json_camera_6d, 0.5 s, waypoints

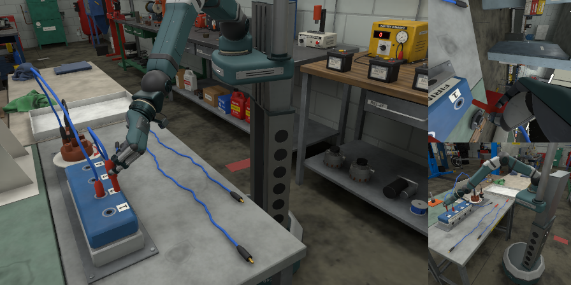R -234 59 741, -68 73 3, 39 40 -83, 3, tips 17 34 124, 16 58 125, 7 44 63. Base. Camera 1414, -5 -89 -45
{"arm": {"position": [-0.234, 0.059, 0.741], "rotation": [0.617, 0.555, 0.558, 0.391, 0.399, -0.829], "gripper": 0.003, "thumb": [0.017, 0.034, 0.124], "index": [0.016, 0.058, 0.125], "middle": [0.007, 0.044, 0.063]}, "base": [0.000, 0.000, 0.000]}

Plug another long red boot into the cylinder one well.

{"arm": {"position": [-0.255, 0.075, 0.736], "rotation": [0.619, 0.565, 0.545, 0.375, 0.398, -0.837], "gripper": 0.000, "thumb": [0.015, 0.047, 0.119], "index": [0.018, 0.044, 0.119], "middle": [0.007, 0.045, 0.062]}, "base": [0.000, 0.000, 0.000]}
